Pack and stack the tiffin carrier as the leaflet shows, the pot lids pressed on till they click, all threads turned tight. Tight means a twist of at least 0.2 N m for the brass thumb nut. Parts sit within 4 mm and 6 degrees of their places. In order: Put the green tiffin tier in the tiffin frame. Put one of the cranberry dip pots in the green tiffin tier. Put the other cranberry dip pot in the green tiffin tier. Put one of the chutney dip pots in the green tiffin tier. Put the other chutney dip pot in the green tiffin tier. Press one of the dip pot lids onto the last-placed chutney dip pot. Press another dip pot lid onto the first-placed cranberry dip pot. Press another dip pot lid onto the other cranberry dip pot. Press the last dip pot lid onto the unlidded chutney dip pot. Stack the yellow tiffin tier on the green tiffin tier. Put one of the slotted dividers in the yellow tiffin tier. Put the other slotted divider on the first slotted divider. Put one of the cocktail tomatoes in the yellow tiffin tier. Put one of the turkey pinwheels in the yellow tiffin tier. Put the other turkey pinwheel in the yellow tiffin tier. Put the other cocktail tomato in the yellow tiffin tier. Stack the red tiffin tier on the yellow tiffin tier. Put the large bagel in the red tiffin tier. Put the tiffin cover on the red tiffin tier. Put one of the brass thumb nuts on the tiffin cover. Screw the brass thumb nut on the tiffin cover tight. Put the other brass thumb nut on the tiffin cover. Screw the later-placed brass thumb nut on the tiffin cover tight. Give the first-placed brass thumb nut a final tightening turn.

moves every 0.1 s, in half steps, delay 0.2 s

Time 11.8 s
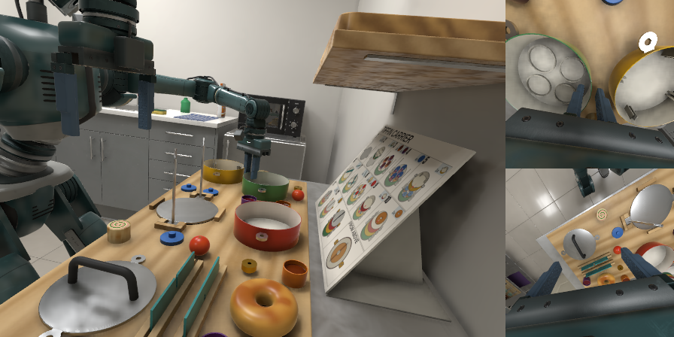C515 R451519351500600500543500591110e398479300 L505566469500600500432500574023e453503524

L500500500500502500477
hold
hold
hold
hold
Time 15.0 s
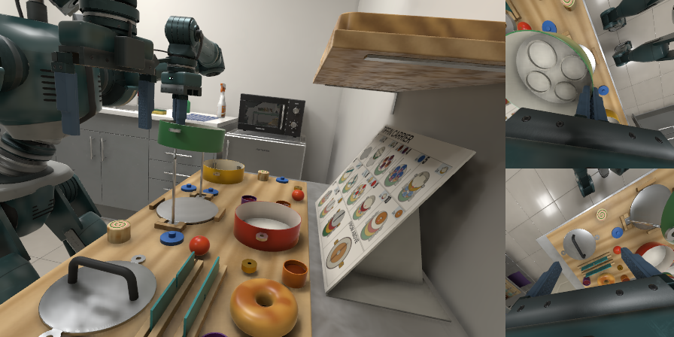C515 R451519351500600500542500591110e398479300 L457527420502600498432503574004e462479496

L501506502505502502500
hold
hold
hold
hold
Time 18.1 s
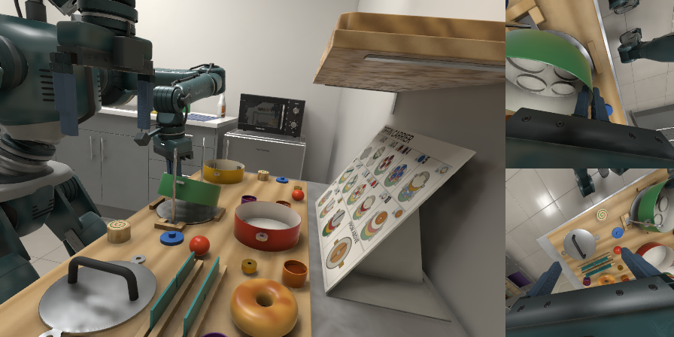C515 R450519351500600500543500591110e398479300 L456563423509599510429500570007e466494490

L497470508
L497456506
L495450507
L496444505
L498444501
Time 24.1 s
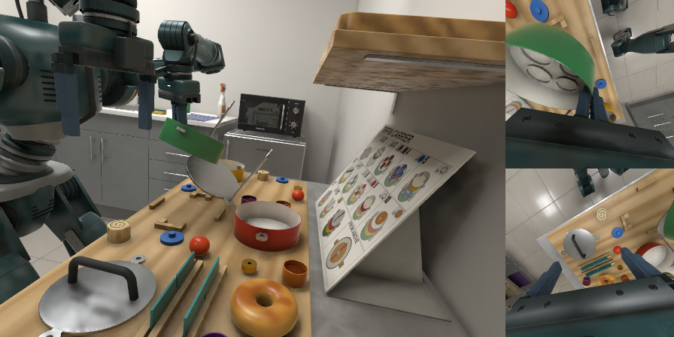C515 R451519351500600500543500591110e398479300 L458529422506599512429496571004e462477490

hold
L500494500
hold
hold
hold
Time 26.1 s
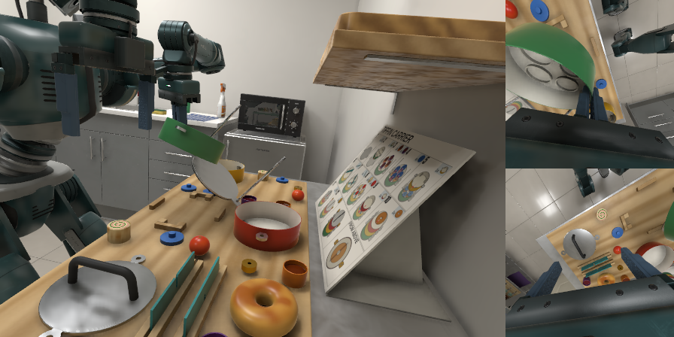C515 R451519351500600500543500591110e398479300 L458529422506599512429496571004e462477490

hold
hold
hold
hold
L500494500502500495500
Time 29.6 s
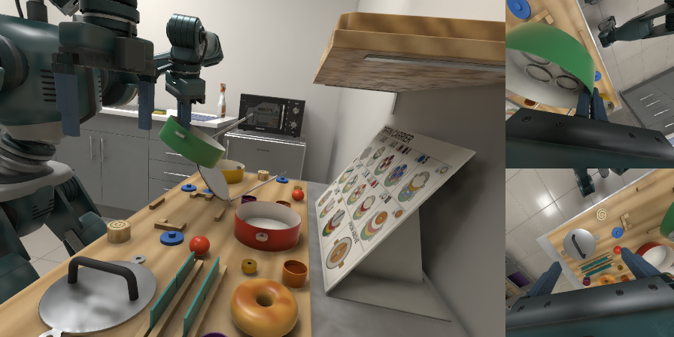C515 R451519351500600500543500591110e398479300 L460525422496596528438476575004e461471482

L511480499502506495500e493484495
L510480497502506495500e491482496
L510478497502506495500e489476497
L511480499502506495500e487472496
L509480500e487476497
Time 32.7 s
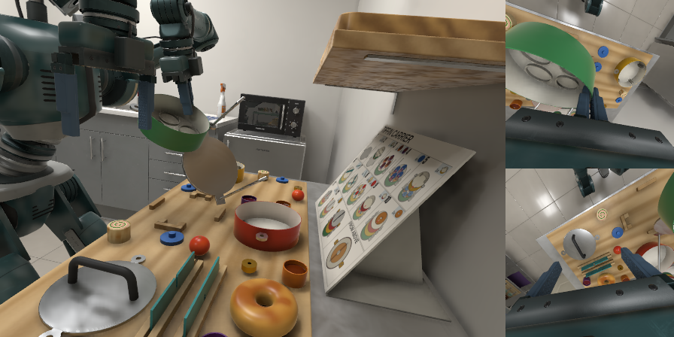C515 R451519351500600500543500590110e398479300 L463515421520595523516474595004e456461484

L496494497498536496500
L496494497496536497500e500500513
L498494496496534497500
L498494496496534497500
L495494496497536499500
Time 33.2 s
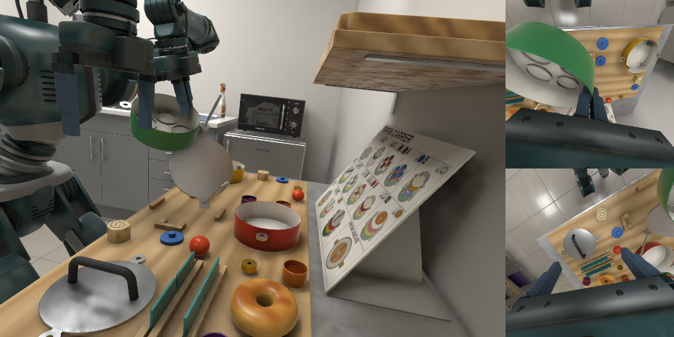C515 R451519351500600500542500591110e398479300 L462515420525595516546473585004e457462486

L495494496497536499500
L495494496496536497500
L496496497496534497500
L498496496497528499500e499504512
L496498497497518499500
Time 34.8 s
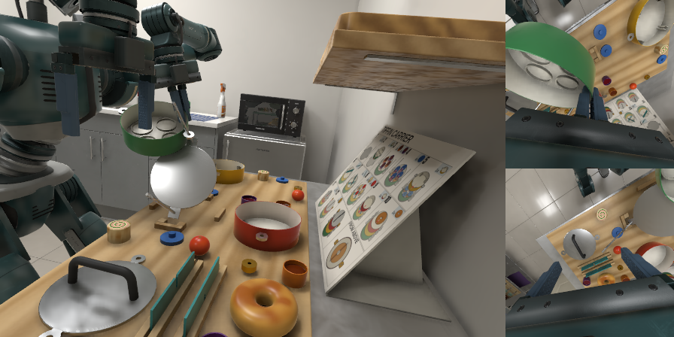C515 R451519351500600500543500591110e398479300 L461520419529596506576473559004e459467491

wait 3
L499494498
hold
hold
L495498496
L494500492
L494504492496502500500
L495506496
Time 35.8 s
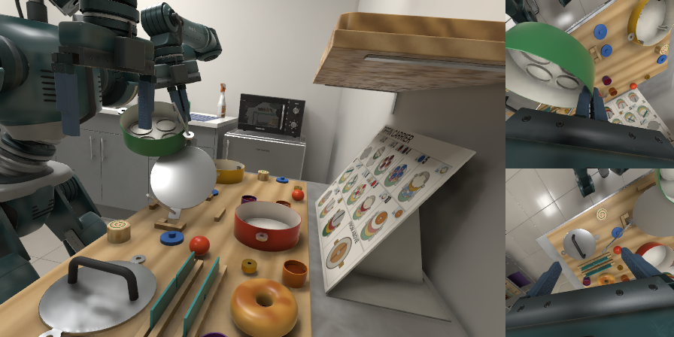C515 R451519351500600500543500591110e398479300 L461521419529595506576473559004e459467490

L497506499
L500506500
L500506500
L498508501
L499512503
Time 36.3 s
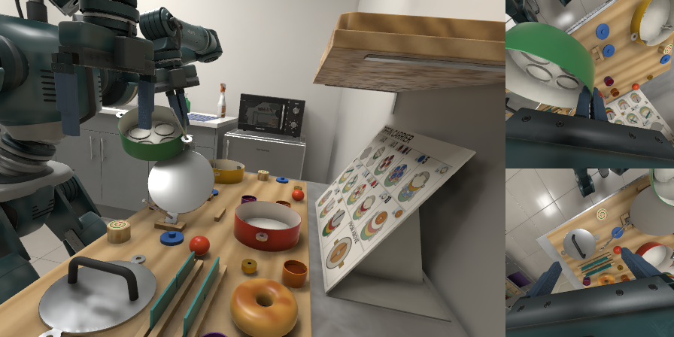C515 R451519351500600500543500591110e398479300 L461523418530595505576473559004e459468490

L498514505496500502500
L498516510e500508509
L497518513497502504500e499508512
L498518514497502506500e500512518
L498520514497502506500e501514520
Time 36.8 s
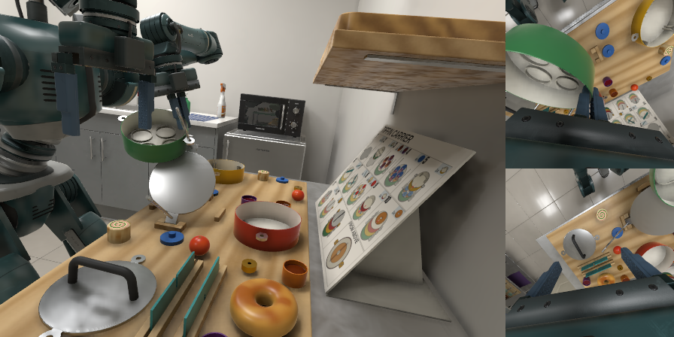C515 R451519351500600500543500591110e398479300 L461525421531595503575474561004e459469493

L498520514494502505500e499516521
L497520513494504505500e499518521
L497520513494504505500e498516519
L497520511494502505500
L497520511494502505500
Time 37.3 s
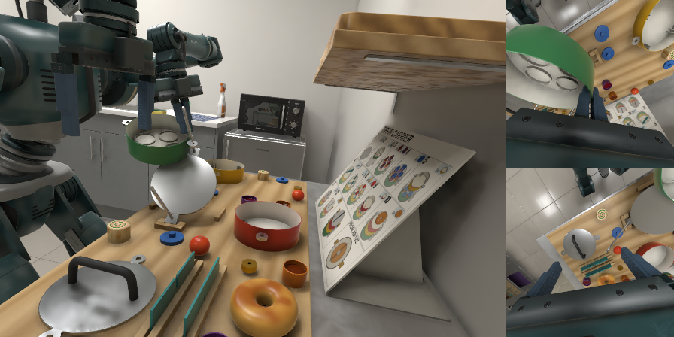C515 R451519351500600500543500591110e398479300 L462528425530595498575478562004e459472500

L497520513494502505500
L497520511494502505500
L497520511494502505500
L496518509492504506500
L497518508491504505500
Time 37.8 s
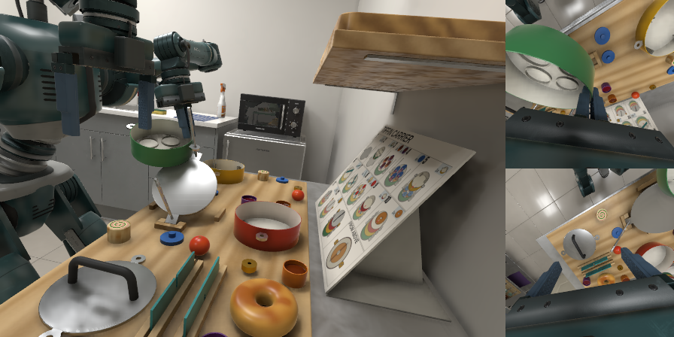C515 R451519351500600500543500591110e398479300 L462532429529595492574483565004e458476508

L497520508493502504500
L496520509493502504500
L496520509491502505500
L496520509491502505500
L497518508491502505500
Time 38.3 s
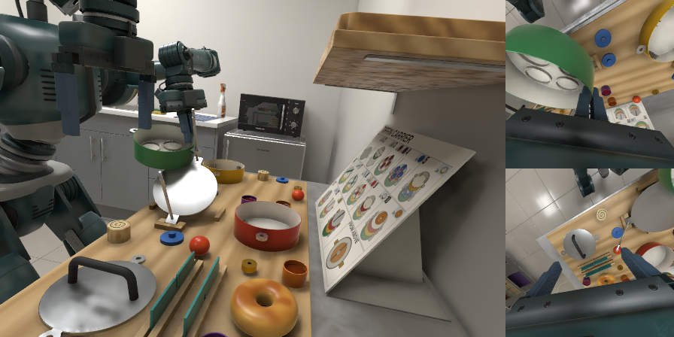C515 R451519351500600500543500590110e398479300 L463536432528595486574488566004e456480515

L497518508491502505500
L497518508491502505500
L496518509490502503500
L497518506490502503500
L497518508490502503500
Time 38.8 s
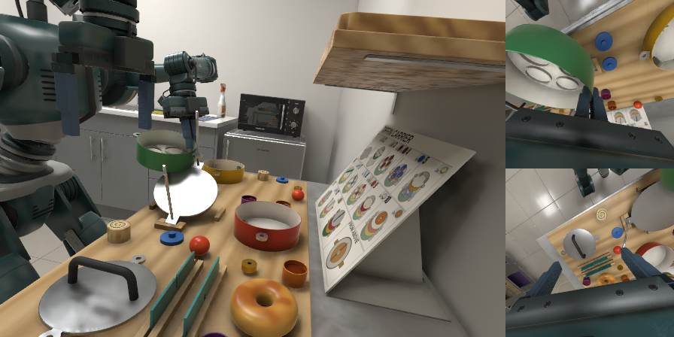C515 R451519351500600500543500590110e398479300 L463540435526594479574495567004e453485522

L497518506490502503500
L497516506490502503500
hold
hold
hold
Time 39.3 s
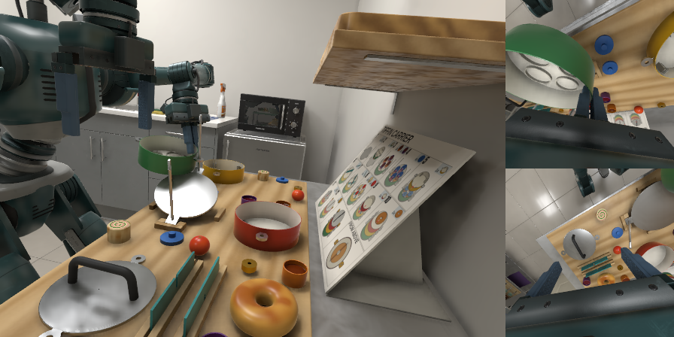C515 R451519351500600500543500591110e398479300 L464544438525593473573500568004e450489528

hold
L495502496
hold
hold
L495494496500502500500
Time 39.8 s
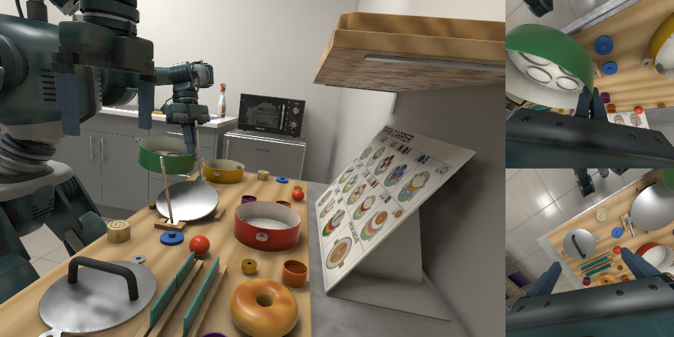C515 R451519351500600500543500591110e398479300 L464544438525593472573500568004e450489528

L495486494502502499500
L495480496501504497500
L496478497501504497500
L497480504499502498500
L498482505496502497500
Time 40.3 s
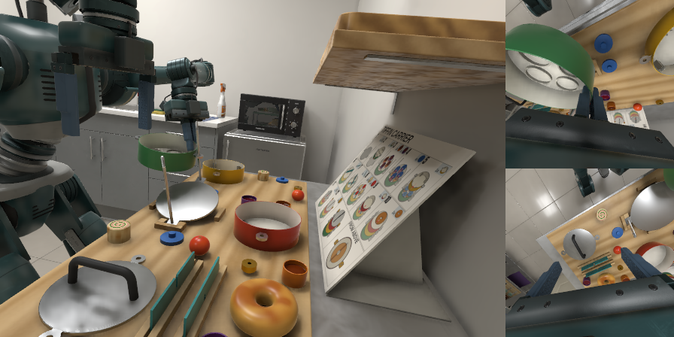C515 R451519351500600500543500591110e398479300 L463540437527593474574497568004e450487527

L498484510
L499484512495502498500
L499486512
L499490512
L499494507497502499500
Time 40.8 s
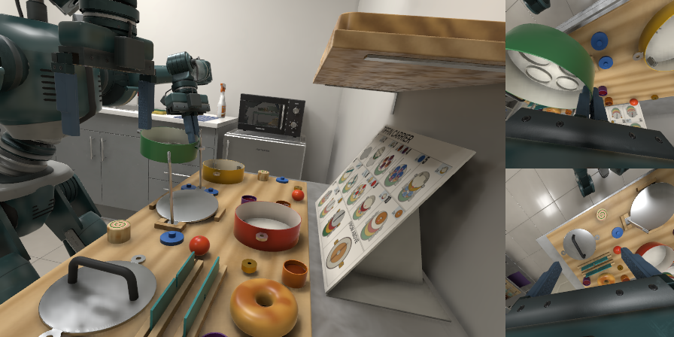C515 R451519351500600500543500591110e398479300 L464536440529591472574497568004e447487531

hold
hold
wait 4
L498502501496502502500
L498502505
L500502509495500503500
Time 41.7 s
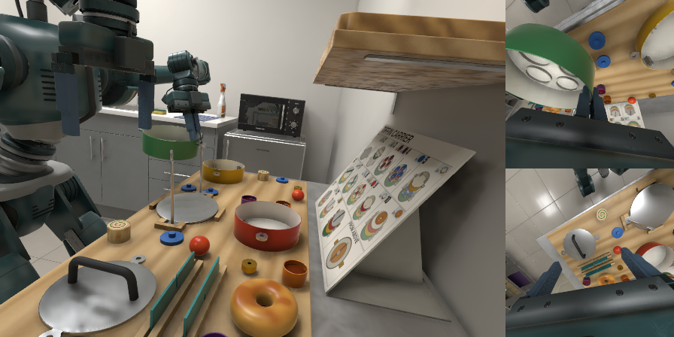C515 R451519351500600500543500591110e398479300 L464535442530591471574497568004e445487533

L501502511
L501502511496500500500
L500502509496502500500
hold
hold
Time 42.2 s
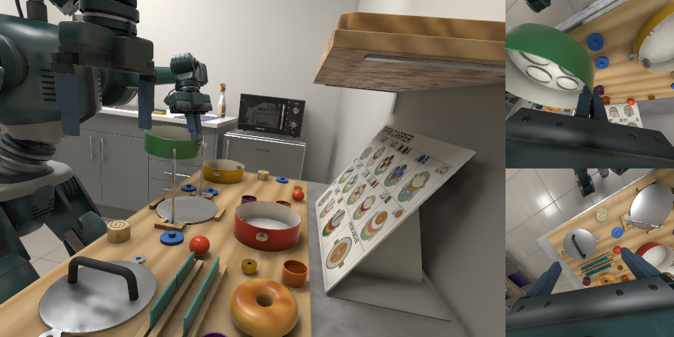C515 R451519351500600500543500591110e398479300 L464536444529590468574500568004e442489537

L499500498498500501500
hold
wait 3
L497492499
L497488499
L497484499498502501500
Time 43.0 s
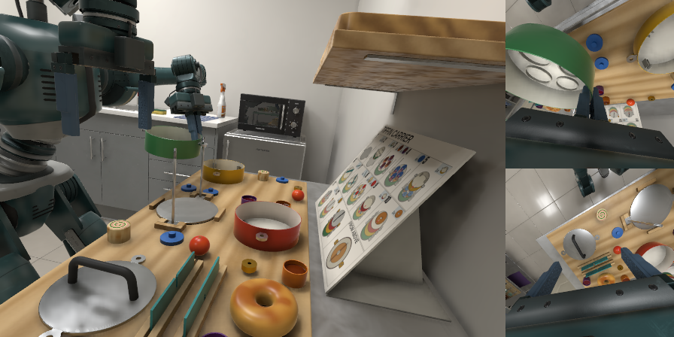C515 R451519351500600500543500591110e398479300 L464536445529590467574501568004e441490538

L499482498e499486494
L500478500e499482494
Re498504501 L499474498e499484494
L500472500
L497470499
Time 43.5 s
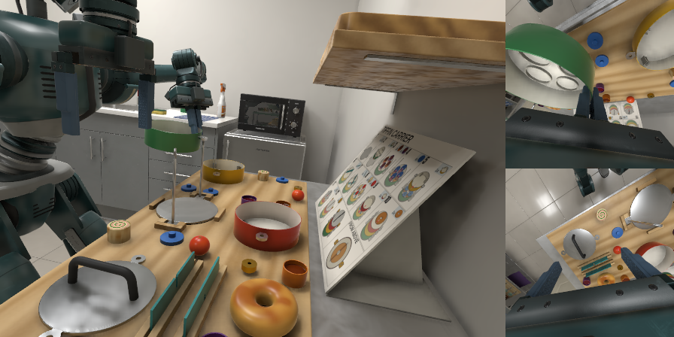C515 R451519351500600500543500590110e398478300 L464531445528590467574501567004e441486538

L500458500
L505454502
L527444509500496500500
L551444521499492498500
L579464531498490496500
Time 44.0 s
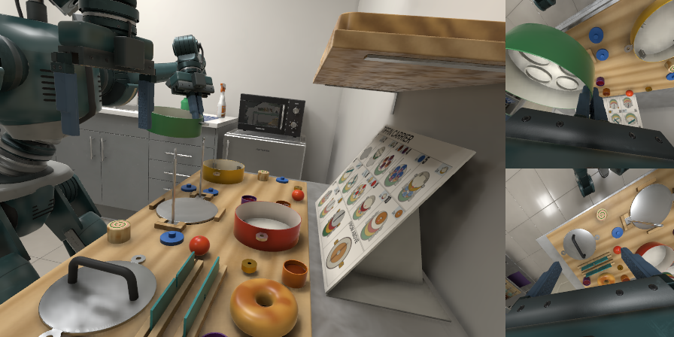C515 R451519351500600500543500591110e398479300 L466520446529590467574501568004e440483538

L602490540497486495500
L612506543497486495500
L611514544497486495500e504508495
L597538540497486495500
L581564535497488495500
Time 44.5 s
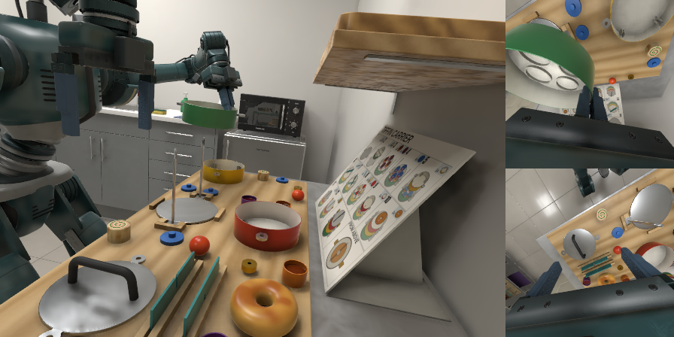C515 R451519351500600500543500591110e398479300 L491517455535588469566500575004e440486538

L567588529498490496500
L560598525496492497500
L557602523496492497500
L557600523496492497500
L556600521498494496500e519526484
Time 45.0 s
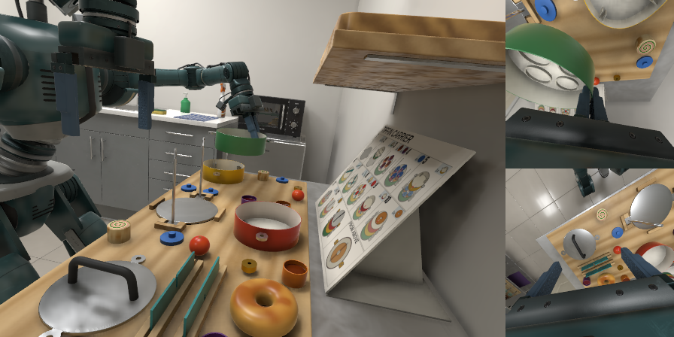C515 R451519351500600500543500591110e398479300 L510538462540586470559500581004e441494539

L553598520498494496500e519524484
L543584518499494498500e520524483
L531568513497496499500e518526482
L516544505497498499500e509516491
L503526501e504510495
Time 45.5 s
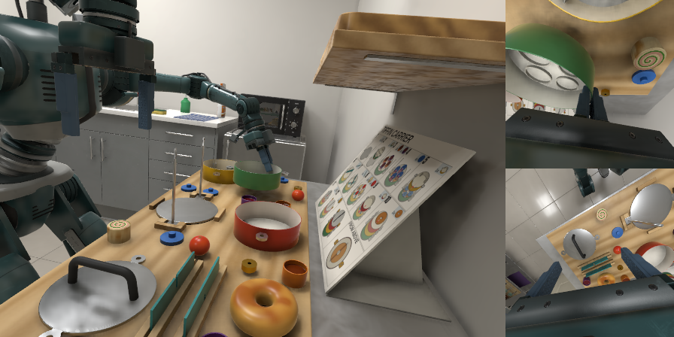C515 R451519351500600500543500590110e398479300 L522561467543585471555500584004e445501535

Le503506496
L497502499500500500500
L500498500
L500498500501500502500
hold
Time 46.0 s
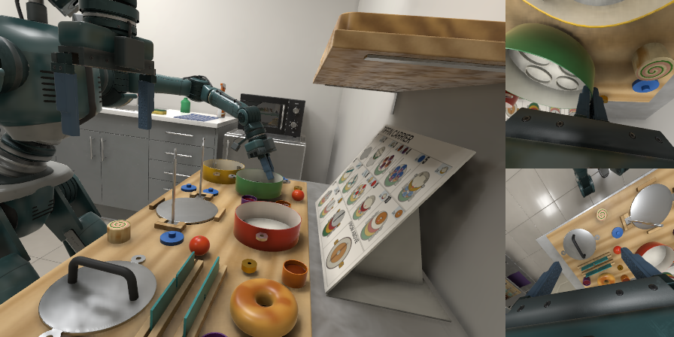C515 R451519351500600500543500590110e398479300 L523564467544585472554500584004e446502534

hold
L500500500500500500500
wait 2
L498504501
L497508499500500500500
L500512500
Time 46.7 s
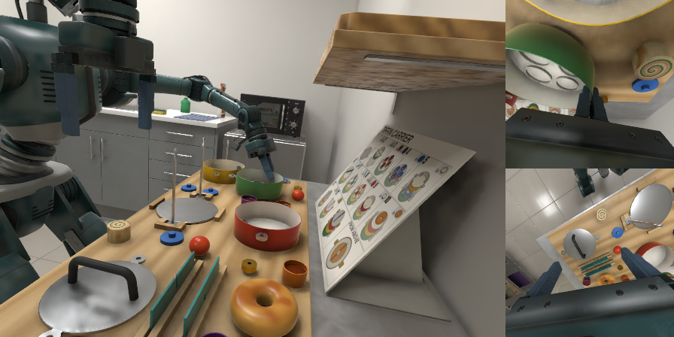C515 R451519351500600500543500591110e398479300 L523564467543586472554500584004e446502534

L499512498500500500516
L500508500
hold
hold
hold
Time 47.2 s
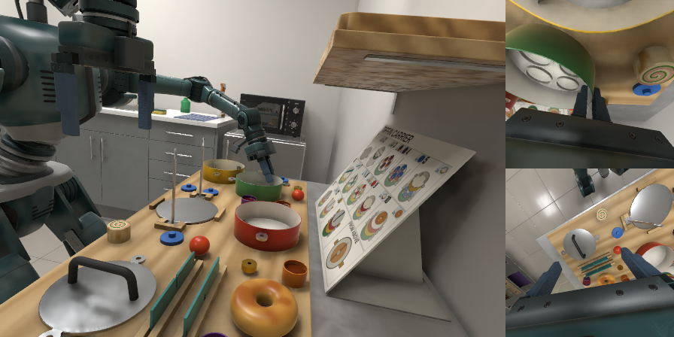C515 R451519351500600500543500591110e398479300 L523567467544586472554500584019e446503534

hold
L500480500
L500456500500500500503
L496436500501496502500
L490434503504492507500
L488456506506484515500
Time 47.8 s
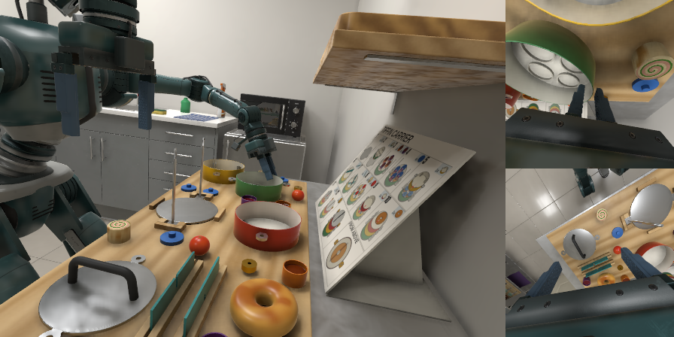C515 R451519351500600500543500590110e398479300 L523561467544586472554500584023e445500535

L488482506505478522500
L486498507507472526500
L485500506507472526500
L483500506508472525500
L481502507507472526500
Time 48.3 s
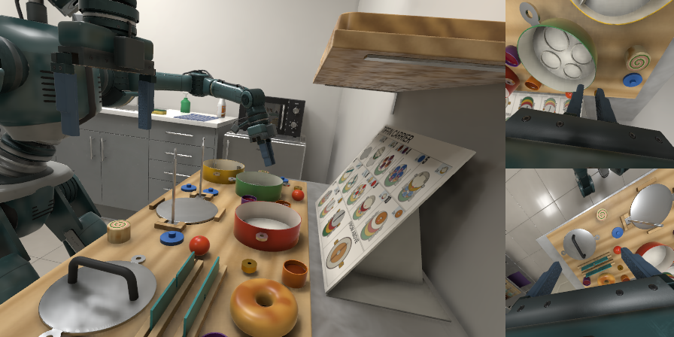C515 R451519351500600500543500590110e398479300 L519553469533593484538503593023e449496531

L481502507507472526500
L481502507507472526500
L480500506508472525500
L480502506508474525500
L484504504506478520500e512490480
